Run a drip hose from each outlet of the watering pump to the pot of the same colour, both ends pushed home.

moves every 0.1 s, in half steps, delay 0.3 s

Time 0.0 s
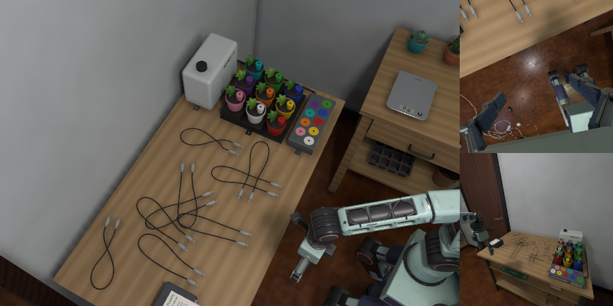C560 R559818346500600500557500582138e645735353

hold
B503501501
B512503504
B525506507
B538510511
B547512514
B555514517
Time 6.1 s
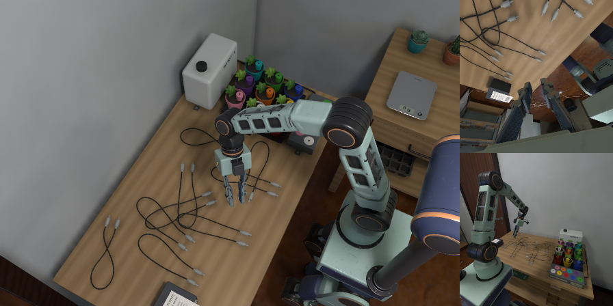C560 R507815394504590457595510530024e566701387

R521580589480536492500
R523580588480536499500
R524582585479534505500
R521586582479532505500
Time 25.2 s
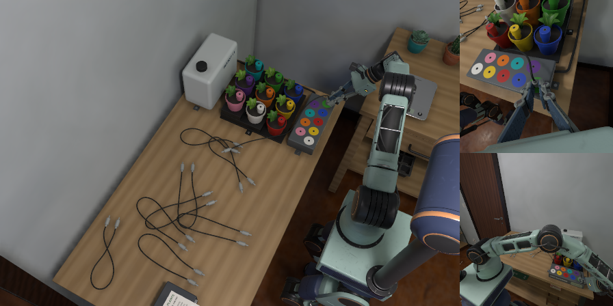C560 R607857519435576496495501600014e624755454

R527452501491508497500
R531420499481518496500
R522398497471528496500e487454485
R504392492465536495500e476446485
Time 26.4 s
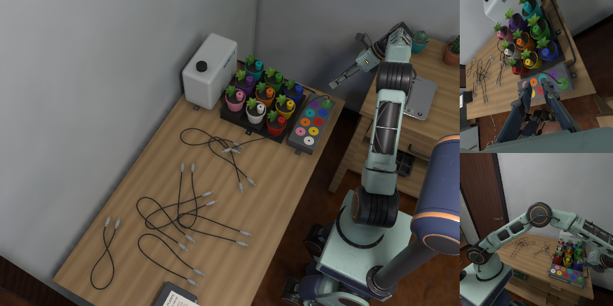C560 R601821513437577491546546576024e613733446

R403508456460542491500
R404510458462540490500
R404512458462540490500
R403516456462542490500e439490478
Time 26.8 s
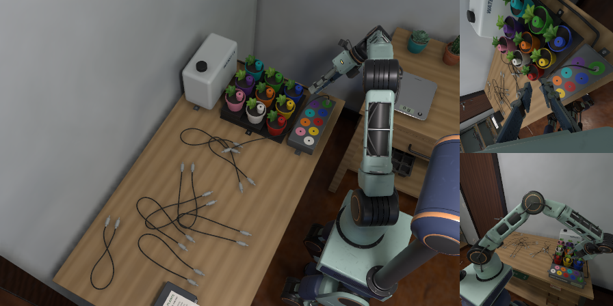C560 R580821505439578487569560540024e600725440

R406518457463542488500
R406524457463542488500
R408528460462542487500
R412536463462542487500
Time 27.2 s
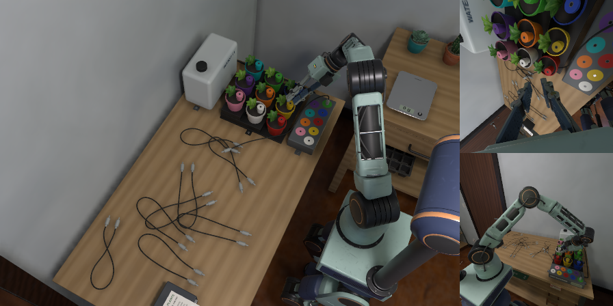C560 R560824496440578483580560499024e587721435

R414542461462542487500
R418552461464542486500
R419560465464542486500
R422568466464542486500
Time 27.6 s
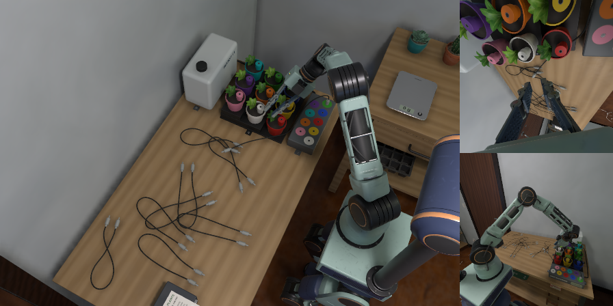C560 R539830487442579479578546458024e575721432

R428568469467542486500
R439564474472536487500
R451556477478528488500
R467546483484520491500
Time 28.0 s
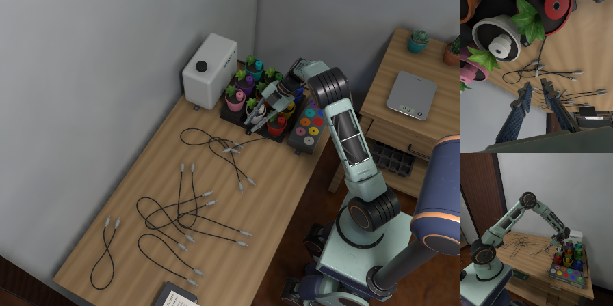C560 R522843479443579475563522426024e564728432

R479536490489514495500
R489522495
hold
hold
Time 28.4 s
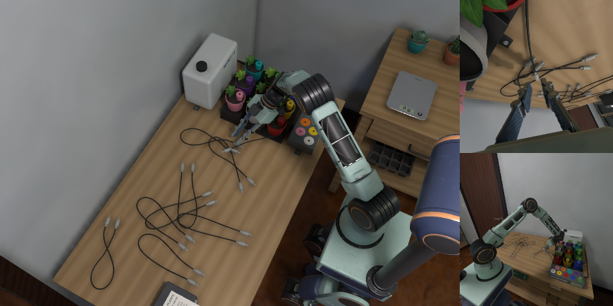C560 R511855474445579473547502412024e556736433

hold
hold
hold
R493510497
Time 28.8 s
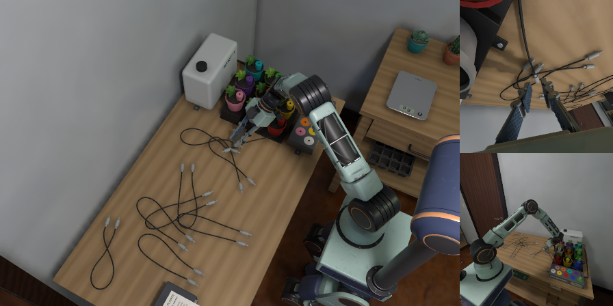C560 R509858474444579473544500410024e555738434

R484522494
R479530490498500501500e482522502
R479528490
R483526492
R484522494
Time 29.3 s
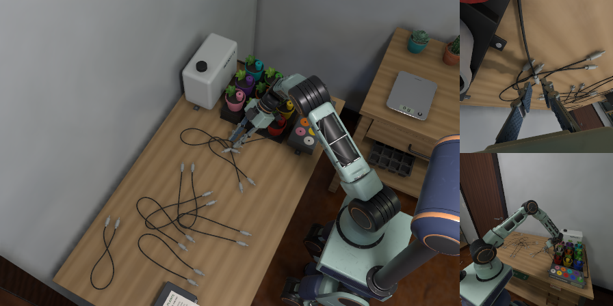C560 R508860473444579473544500410024e555739435

R488518493500502500500
R491512494
R495508496
hold
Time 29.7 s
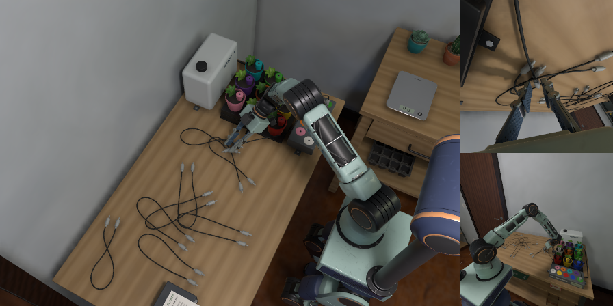C560 R504866472444578472544500410024e552744435

hold
R500500500500500500490
R500500500500500500490
R500502500500500500490
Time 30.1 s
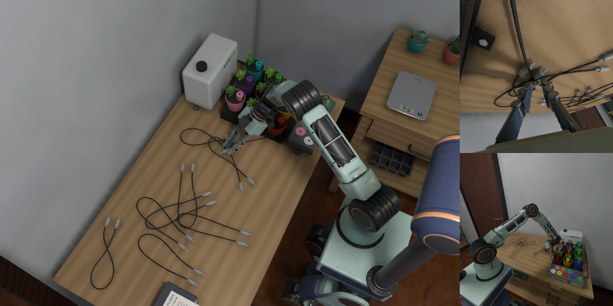C560 R502867471444578473543500410024e551745435

R500502500500500500491
R500500500500500500493
R500500500500500500493
R500500500500500500493
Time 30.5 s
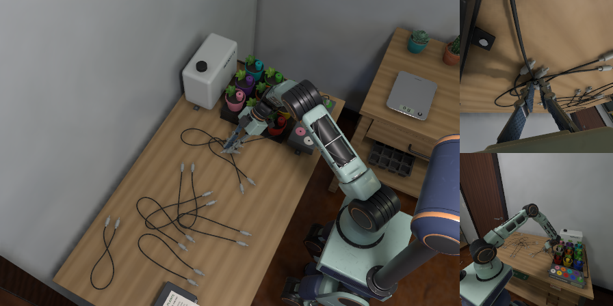C560 R502867471444578473543500410014e551745435

hold
hold
hold
R504472502506498498500
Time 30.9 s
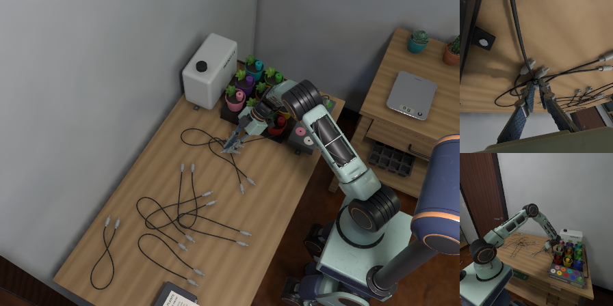C560 R502867471444578473543500410012e551744435

R508440509512496497500
R523408523520494491500
R538394535527490487500
R548388543527488487500
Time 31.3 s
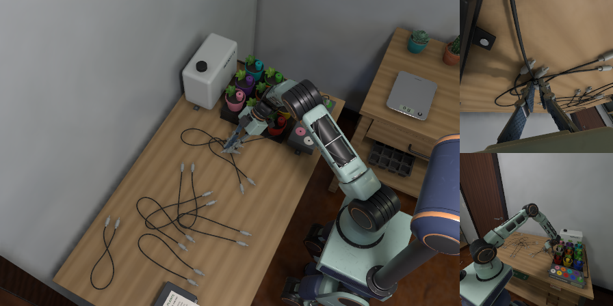C560 R502867471444578473543500410012e551742434

R552388549527488487500
R556394551524488486500
R559396552525488483500e519454453
R561396548525486481500
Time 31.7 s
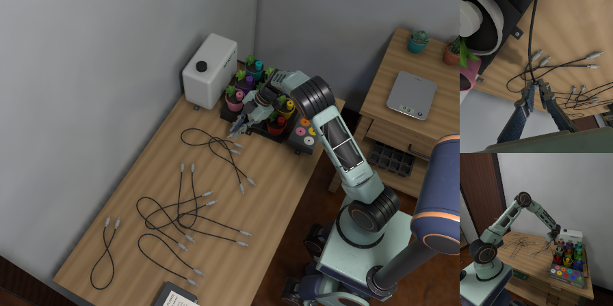C560 R510844478452586486550514414012e555725423

R567396546524484479500
R572402543524484479500
R574408542523486477500
R577410540523486477500
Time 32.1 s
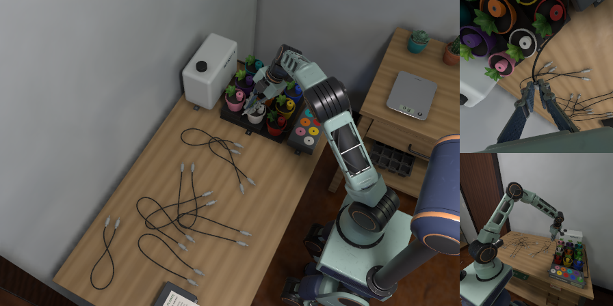C560 R523821488463593499560523423012e560714412

R582412539522484478500
R589414539520482479500
R589420544520482479500
R586432553522482478500
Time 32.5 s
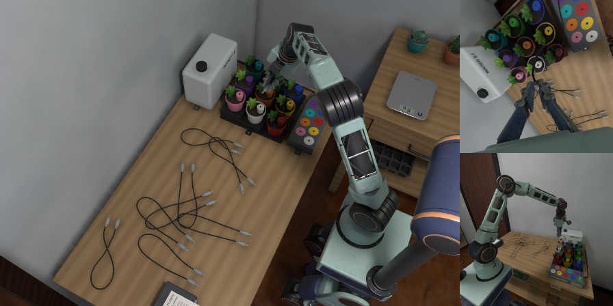C560 R539800497478597513572525435012e566707405

R581448566527480475500
R561484584531480474500
R540520599535482474500
R512558600538484474500
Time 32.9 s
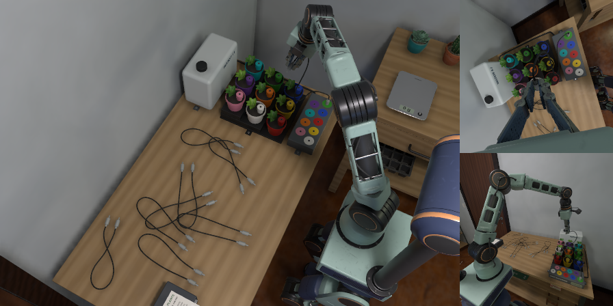C560 R559783506490596526583522449012e572703402

R490584593543486474500
R467604573544488475500
R451612550543490478500
R440622521538492482500
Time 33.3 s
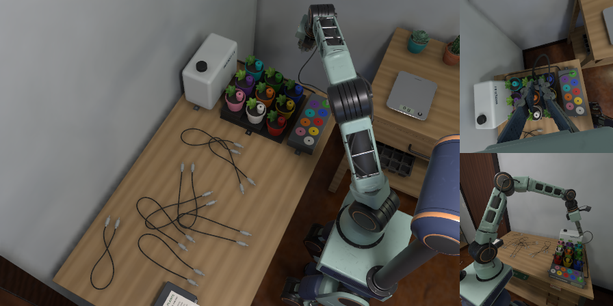C560 R569786526503588547593515466012e569706407

R435624500530494484500
R444610492520496487500
R461592492512498489500
R479572495509498492500
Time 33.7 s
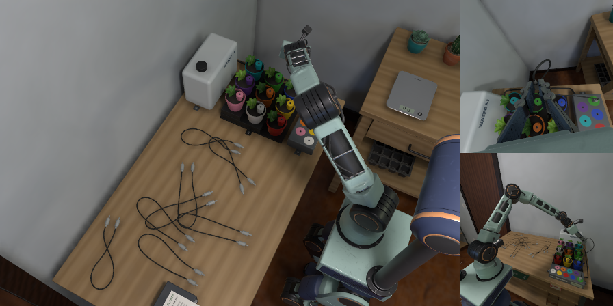C560 R560809538512569571597507476012e551719410

R491552497506498494500
R498528497
R500510500
R500502500500500500500
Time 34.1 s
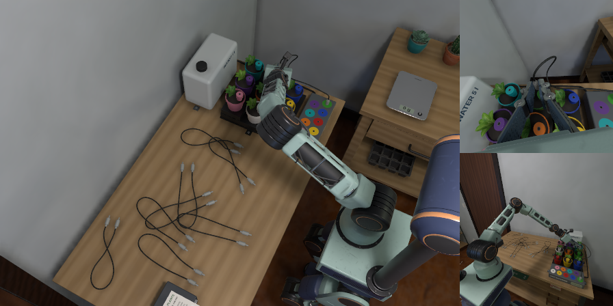C560 R552829537517559579598501479012e532739408

hold
hold
R506502501
R507504503499500503500
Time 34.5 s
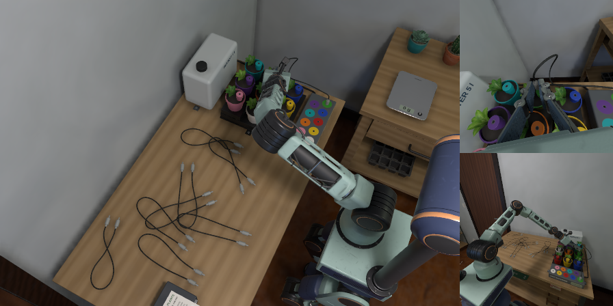C560 R551832537517558579598500479012e530743408

R506508501
R503508501
R500510500
R498512501
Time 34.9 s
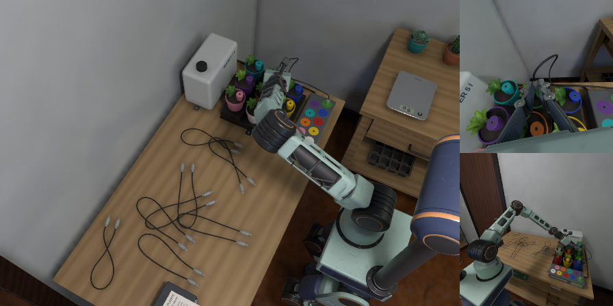C560 R552833537517558579598500479012e530742409

R500514500
R500516500
R501522497497500499500
R502536496492500498500
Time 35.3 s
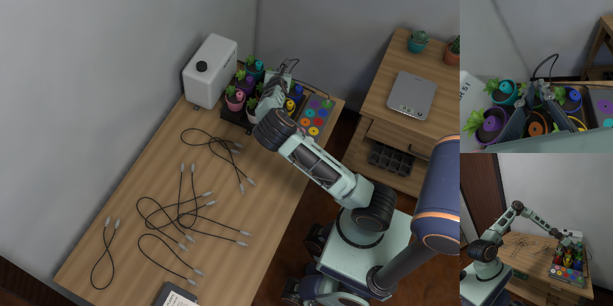C560 R552835537516559579598501479012e530743410

R501548494487500499500
R502558492486500500500
R502562492484502498500
R501562490
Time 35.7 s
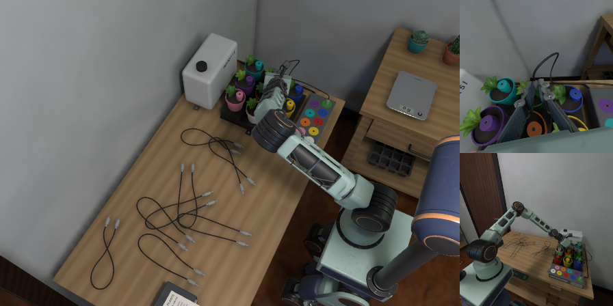C560 R553837537516558580598500479012e530745411

R502554492
R503548493
R502524496493500500500
R500500500500498500500
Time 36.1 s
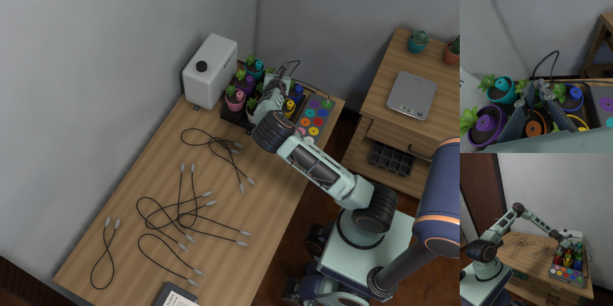C560 R552839537517559579598500479012e529747412

R500494500501498502500
hold
hold
R500496500502500499512
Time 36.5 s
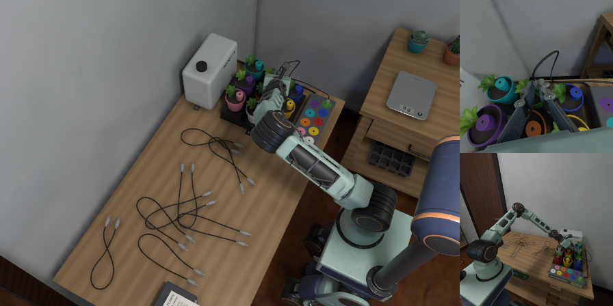C560 R553839537517558579598500479012e529747411

R500500500
hold
R501502494
R497482478497500499500
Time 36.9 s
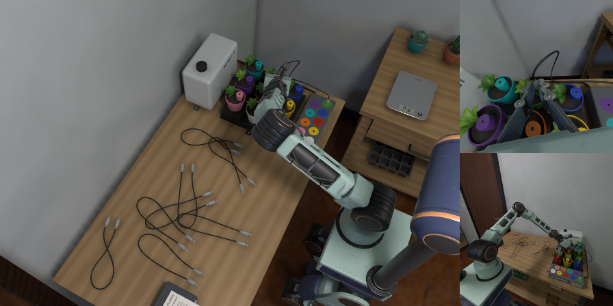C560 R553839537516559579598500480012e529746411

R488464453491498497500
R470464416483496492500
R456472388478496488500
R444488374474494483500
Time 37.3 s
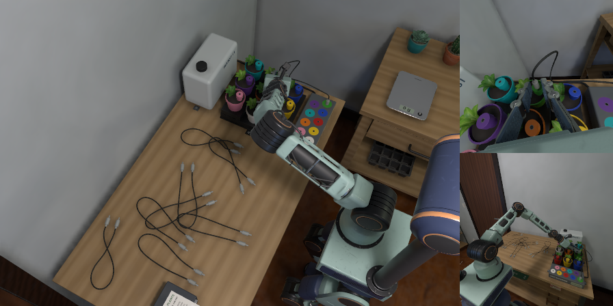C560 R552838535517559579598500480024e529745409

R442502375472492483506
R442512378470494484500
R439514377471494486500
R439516377471492486500e499492433
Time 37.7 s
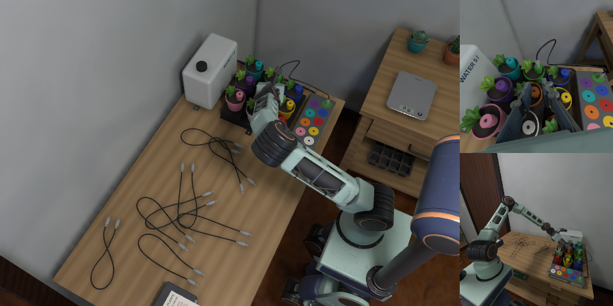C560 R543831513518569570598490485024e528734391

R437518374469490487500e504490442
R437518374468490488500
R439518377468490488500
R437520374468490488500
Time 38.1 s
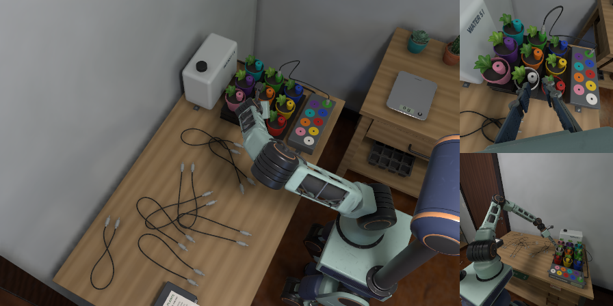C560 R530834487522580556597477494030e528731375

R437518374469490490500
R438518375469488490500
R438518375467488491500
R438520375467490491500e493508490
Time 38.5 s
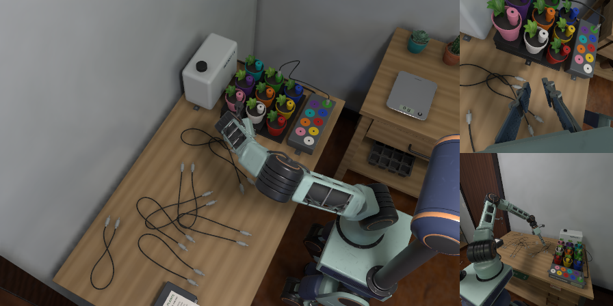C560 R517837461526589539595469508030e530728366

R438520375467490493500e490514492
R439520377467488493500
R438520375467488493500
R437520374468488495500
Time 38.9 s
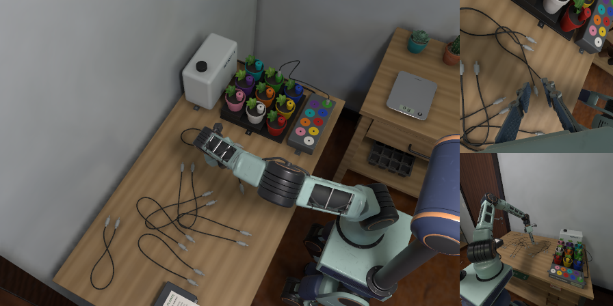C560 R503841434529593520591466523030e530728362

R439520373466488496500
R439520373466488496500
R438522375467490498500e473544503
R439522377467490498500e474550501
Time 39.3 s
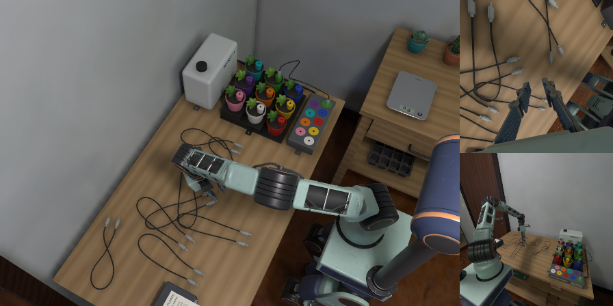C560 R490845408532595502587469539030e527732362

R441522376466490499500
R439524377465490502500
R442528378465490502500
R453532390469490501500
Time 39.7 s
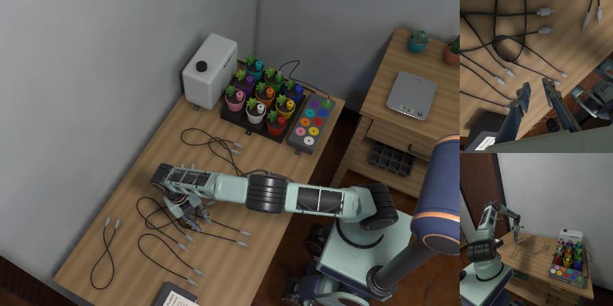C560 R476848382535592483582478553030e522741362

R465534412472492502500
R483536442478496503500
R497536471485498503500
R501526487
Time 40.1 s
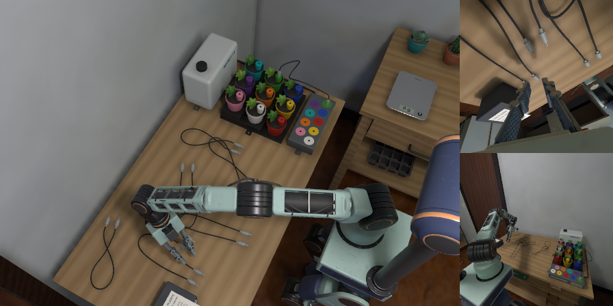C560 R464854357537586465577492563030e516756364

hold
hold
hold
R507510496499500498500
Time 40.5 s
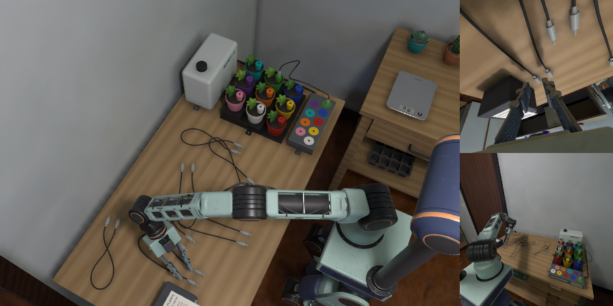C560 R462860349537582457576500566030e514764365

R513520491
R517526489499500498500
R515526490497500499500
R513524491
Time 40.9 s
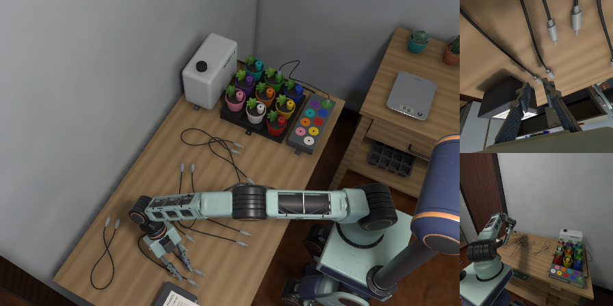C560 R462861348537582457576500565030e513764365

R512522489
R509518489e499506484
R507514493e500506486
R502508496e501502494
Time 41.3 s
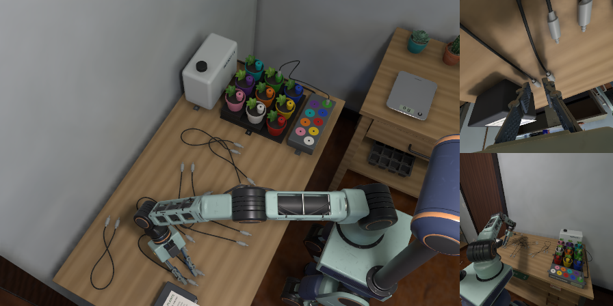C560 R466867346538581455576500565030e513765364

hold
hold
R502504499500500500490
R502504499500500500490
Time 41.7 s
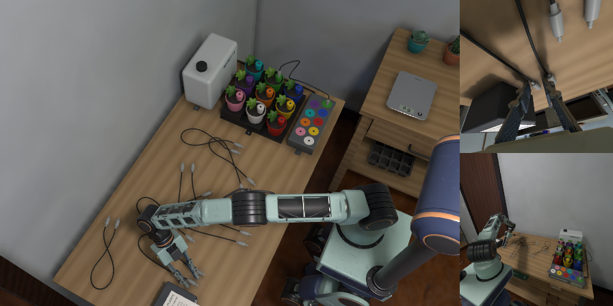C560 R467869344538581455576500565030e513765362

R501504497500500500490
R499502498500500500479
hold
R500502500
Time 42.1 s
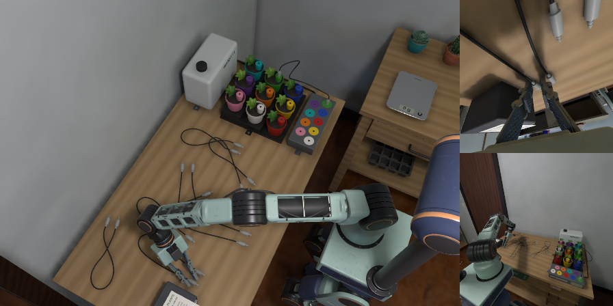C560 R467870344538581456576500565020e513765362

hold
hold
hold
hold
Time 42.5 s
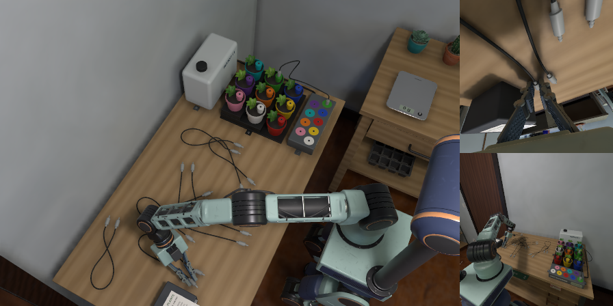C560 R467870344538581455576500565013e513765362

R503474505507496503500
R510446515513492508500
R522424536518478517500
R535420559521466520500
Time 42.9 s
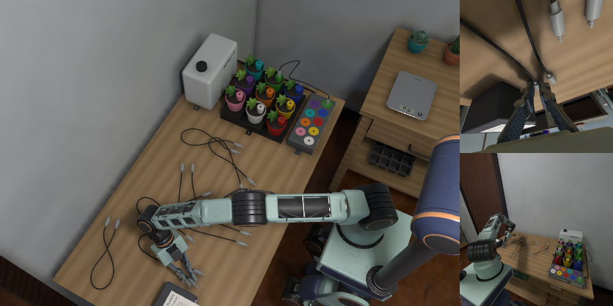C560 R467870344538581456576500565012e513765362

R541424571511460519500
R542428578498458518500
R543434582487458516500
R543438582481462518500
